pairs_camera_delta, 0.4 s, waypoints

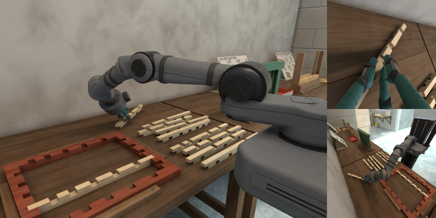R -182 31 1077, 18 37 91, 16 -93 34, 22. Base. Camera 397, 1 -95 -31

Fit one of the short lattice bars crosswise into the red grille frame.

position x=+4 y=-35 z=-14 grip=-13
